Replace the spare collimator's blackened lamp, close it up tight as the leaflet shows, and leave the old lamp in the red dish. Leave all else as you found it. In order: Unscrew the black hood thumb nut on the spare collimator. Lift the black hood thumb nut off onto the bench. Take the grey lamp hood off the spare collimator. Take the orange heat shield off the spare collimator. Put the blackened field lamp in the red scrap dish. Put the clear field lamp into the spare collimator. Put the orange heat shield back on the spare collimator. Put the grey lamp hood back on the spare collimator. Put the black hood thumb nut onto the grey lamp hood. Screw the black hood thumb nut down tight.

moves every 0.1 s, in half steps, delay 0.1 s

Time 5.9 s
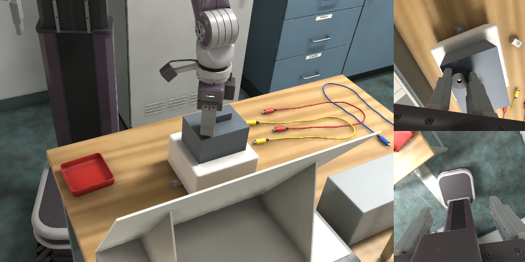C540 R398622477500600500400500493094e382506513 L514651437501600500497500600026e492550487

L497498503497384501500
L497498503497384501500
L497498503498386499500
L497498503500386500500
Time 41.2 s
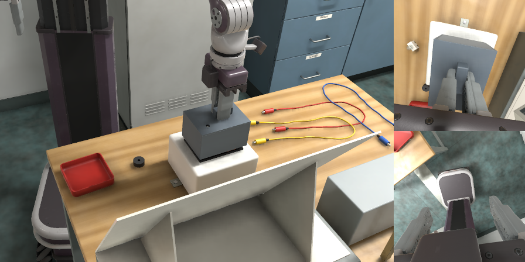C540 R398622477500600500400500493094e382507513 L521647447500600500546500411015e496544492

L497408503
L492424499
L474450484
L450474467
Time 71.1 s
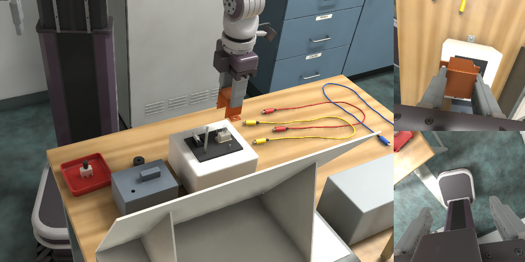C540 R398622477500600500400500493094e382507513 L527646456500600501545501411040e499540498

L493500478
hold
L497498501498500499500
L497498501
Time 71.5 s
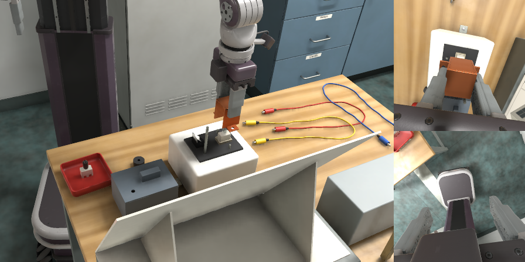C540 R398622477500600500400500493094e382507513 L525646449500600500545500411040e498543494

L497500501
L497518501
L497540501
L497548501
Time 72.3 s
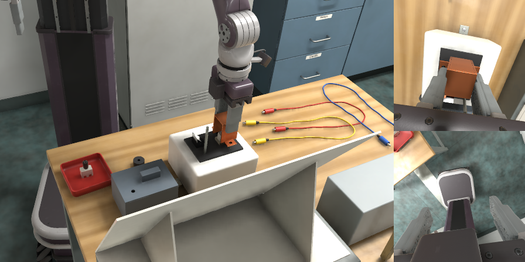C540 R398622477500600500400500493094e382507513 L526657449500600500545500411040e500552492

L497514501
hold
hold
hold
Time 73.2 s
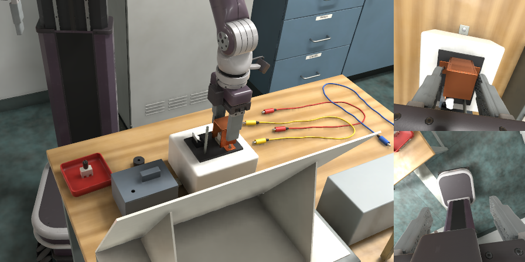C540 R398622477500600500400500493094e382507513 L525661449500600500545500411054e500555491

L497460503
L490440499
L480432491
L458438474
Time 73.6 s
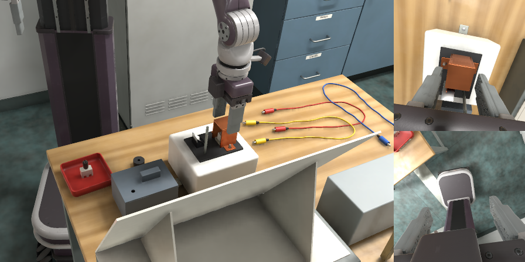C540 R398622477500600500400500493094e382507513 L525654449500600500545500411054e499549493

L429456456
L408478442500500500481
L398496436
L398512436
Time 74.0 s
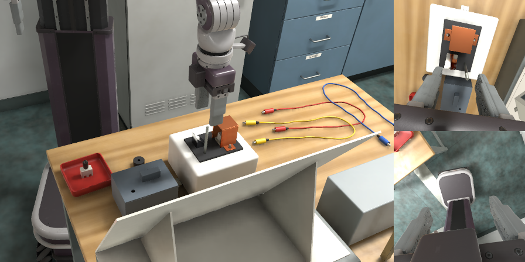C540 R398622477500600500400500493094e382507513 L512645440500600500545500411048e490544490

L397526438
L408544444
L422562451
L446568468
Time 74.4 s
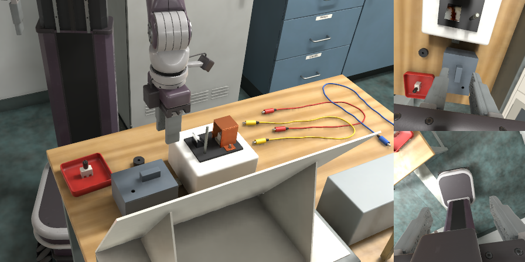C540 R398622477500600500400500493094e382507513 L492651427501600501545500411035e478552482

L471560485
L489540494
L497520501
hold
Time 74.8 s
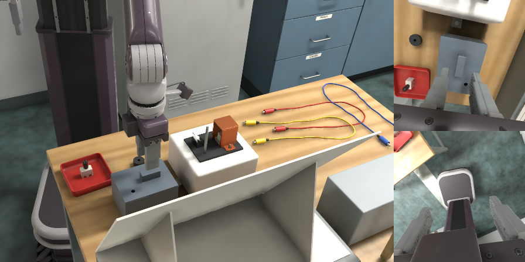C540 R398622477500600500400500493094e382507513 L484663422500600501545500411035e474565478

hold
L499498502
L499506502
L499520502
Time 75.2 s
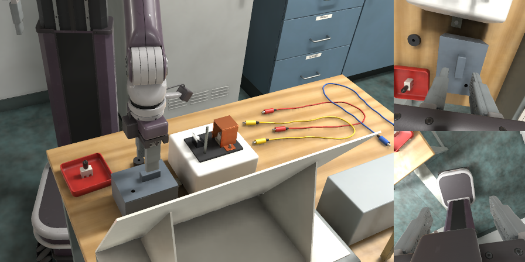C540 R398622477500600500400500493094e382507513 L484663423500600500545500411035e474565478

L500534500
L498540499
L497538501
L497530501
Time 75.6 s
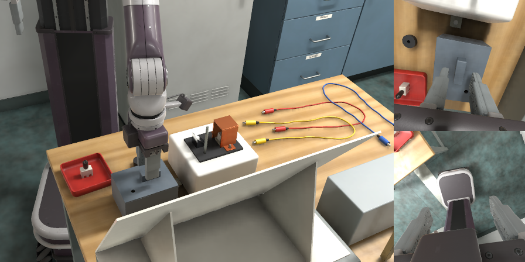C540 R398622477500600500400500493094e382507513 L484670422500600500545500411035e475572478

L499518502
hold
hold
hold
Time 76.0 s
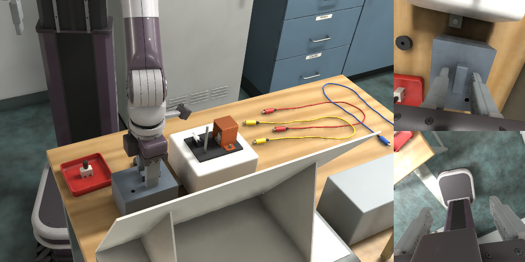C540 R398622477500600500400500493094e382507513 L484675422500600500545500411035e475576478

hold
L499498502500500500474
hold
hold
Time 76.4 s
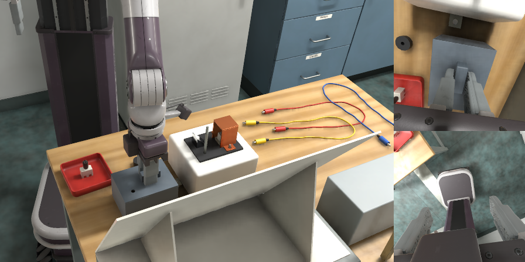C540 R398622477500600500400500493094e382507513 L484675422500600500545500411015e475576478

hold
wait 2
L499478504
L499454504
L501424503
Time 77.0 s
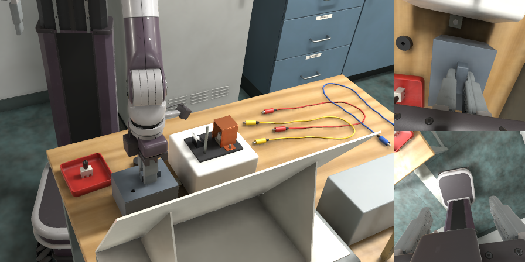C540 R398622477500600500400500493094e382507513 L484674422500600500545500411015e475575478

L502404505
L507388509
L514382514
L527384520
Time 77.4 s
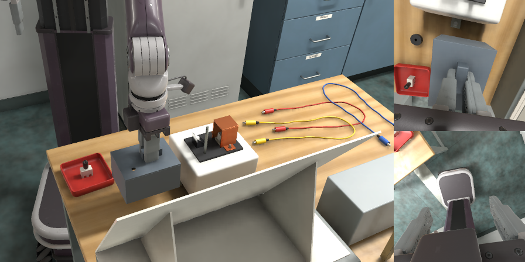C540 R398622477500600500400500493094e382507513 L485656423500600499545499411015e475558480

L539390529
L555408541
L571426551
L583454559
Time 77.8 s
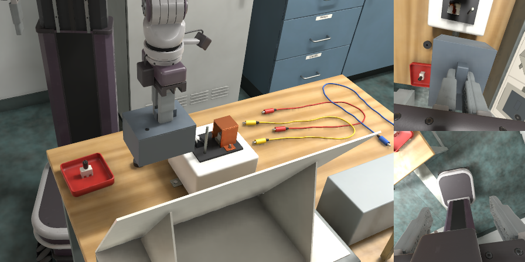C540 R398622477500600500400500493094e382507513 L493634428500600499545499411015e479541486

L592476565
L591492566
L584496562
L564502546
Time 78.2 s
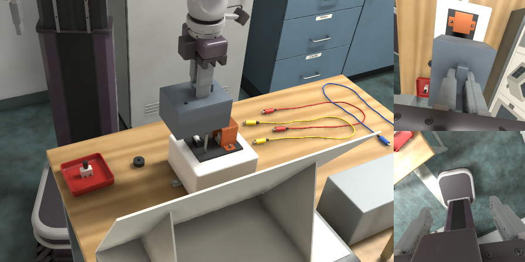C540 R398622477500600500400500493094e382507513 L511628440499600500545500411015e488533494

L544506533
L519504517
hold
hold
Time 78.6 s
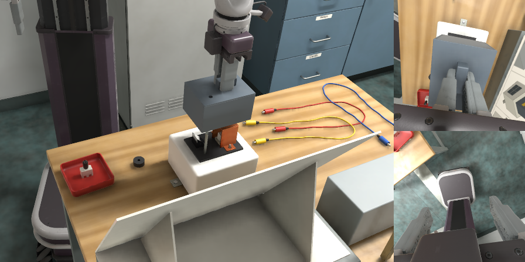C540 R398622477500600500400500493094e382507513 L521630447500600500545500411015e493533497

hold
L497516501
L499538502
L499556502
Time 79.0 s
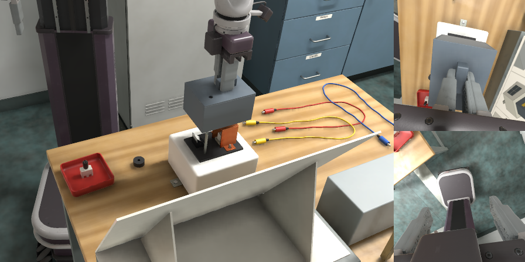C540 R398622477500600500400500493094e382507513 L521631447500600500545500411015e494534497

L497562501
L497558503
L497548503
L497532503
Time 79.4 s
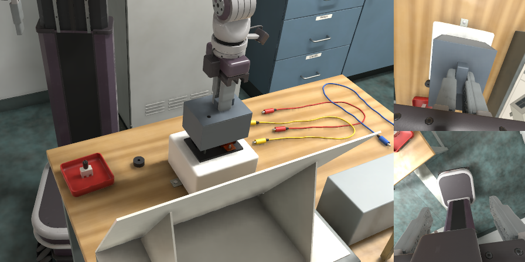C540 R398622477500600500400500493094e382507513 L521644447500600500545500411015e495542494

L497520503
L497512501
L497514501
L497514501
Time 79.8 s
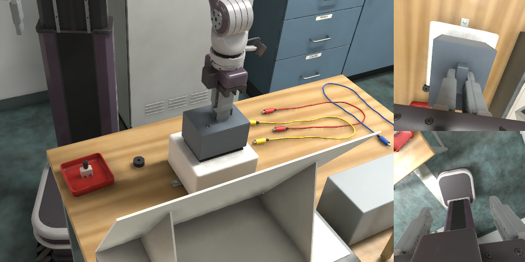C540 R398622477500600500400500493094e382507513 L521650447500600500545500411015e496546493

L497512501
hold
hold
hold
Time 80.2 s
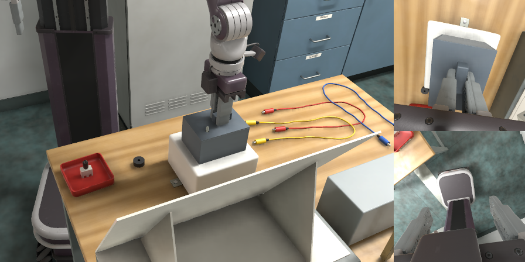C540 R398622477500600500400500493094e382507513 L521652447500600500545500411015e496548492

L499502504500500500517
hold
hold
hold
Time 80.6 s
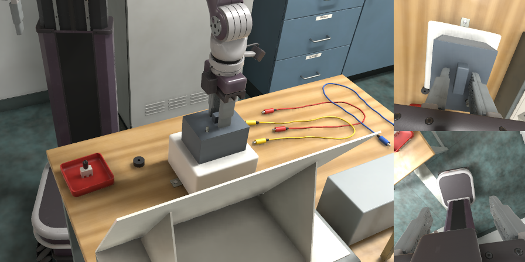C540 R398622477500600500400500493094e382507513 L521652447500600500545500411032e497548492

L497496501
L497478501
L495458502498498499500
L484456503498486499500
L464466504500468500500
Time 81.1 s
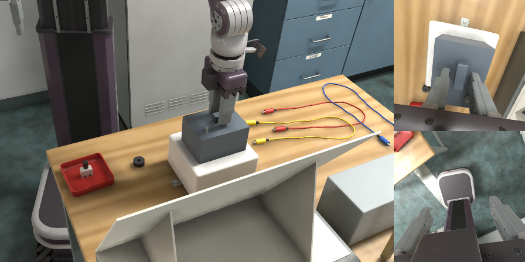C540 R398622477500600500400500493094e382507513 L521649447500600500546500411032e496545493

L434482506500442500500
L406496507500420500500
L391510508500408500500
L387524508499402502510
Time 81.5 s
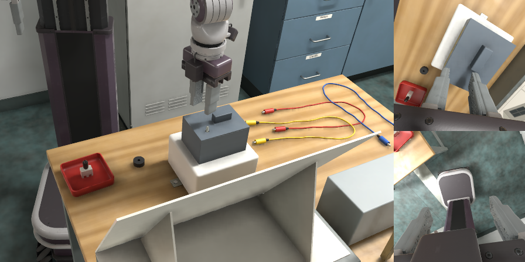C540 R398622477500600500400500493094e382507513 L509645448501600499576499435032e489538493

L391544508499398502500
L402560507501398503500
L419580507499400502500
L439594506499400502500
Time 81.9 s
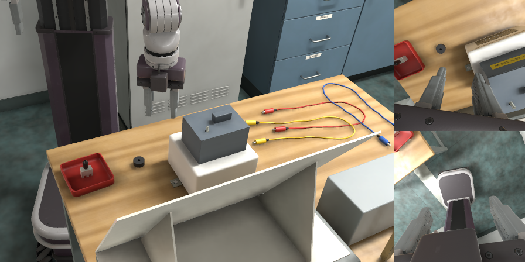C540 R398622477500600500400500493094e382507513 L487653449501600500600499502042e477540490

L458602504497402501500
L473602505497408501500
L484584503497426501500
L493558502497448501500
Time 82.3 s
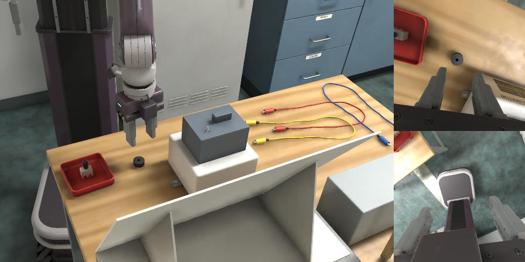C540 R398622477500600500400500493094e382507513 L478674450501600501575499566042e472556484

L497530501497474501500
L499508502497492501500
hold
hold
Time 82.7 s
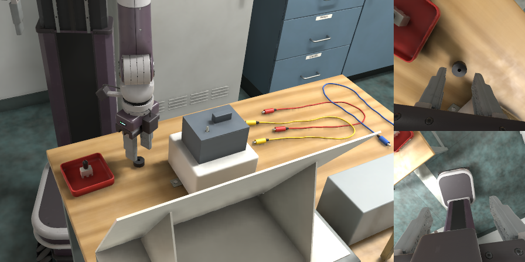C540 R398622477500600500400500493094e382507513 L477682450500600501557500582042e472563483

L499522502
L497544501
L497550501
L499538502
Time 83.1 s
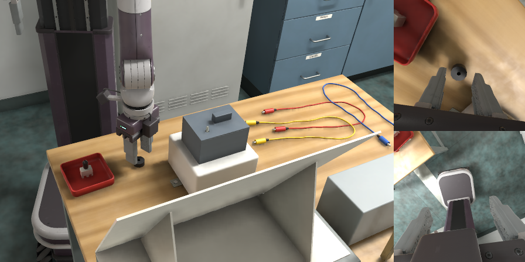C540 R398622477500600500400500493094e382507513 L477686450500600501557500582042e472567482

L499520504
hold
hold
hold
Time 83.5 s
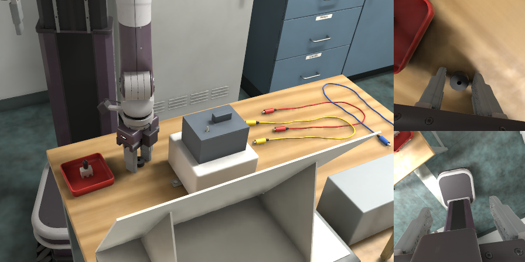C540 R398622477500600500400500493094e382507513 L477692451500600500558500582042e472572482

L499498502500500500460
L500498500500500500460
L499498502500500500463
L499498502
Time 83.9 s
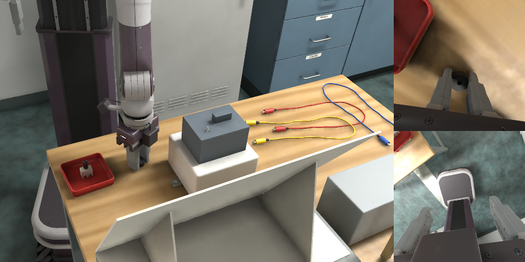C540 R398622477500600500400500493094e382507513 L477692450500600500558500582025e472572482

hold
hold
L499474502500490500500
L502448501500474500500
L504418499500442500500
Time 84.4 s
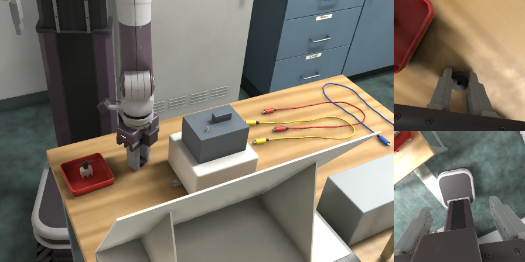C540 R398622477500600500400500493094e382507513 L477690451500600500556500583025e472570482

L511400500500414500500
L521388495500400500500
L533390491502396501500
L550396484502394501500
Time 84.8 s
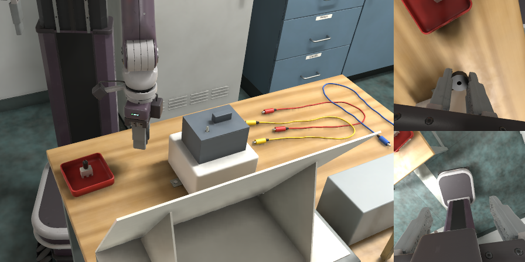C540 R398622477500600500400500493094e382507513 L479671450500600499505501600025e473553485

L565406479502394501500
L579422475502394501500
L590436473501394498500
L598450469501396498500
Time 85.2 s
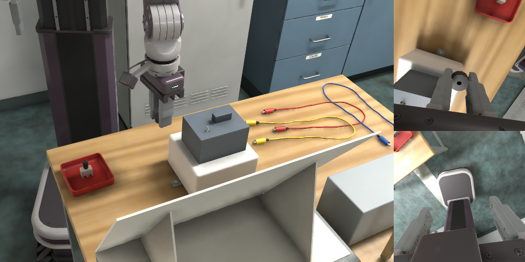C540 R398622477500600500400500493094e382507513 L492652445499600500434499575025e480542489

L598464469500402500500
L579482475500420500500
L555496483499444497500
L528500493499470497500
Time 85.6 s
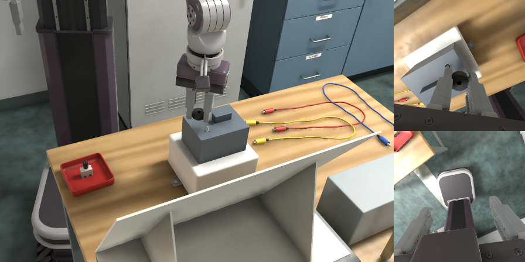C540 R398622477500600500400500493094e382507513 L511645438498600501401498517025e490545489

hold
hold
hold
L497510501
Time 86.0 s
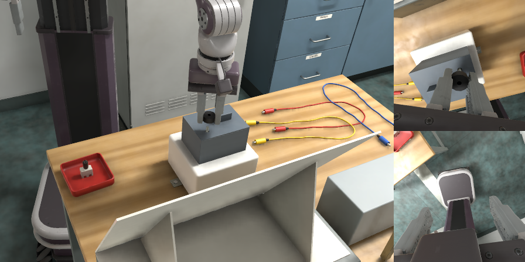C540 R398622477500600500400500493094e382507513 L514645437499600500400499504025e491547489

L498522499
L498524499
L497518501
L497514503
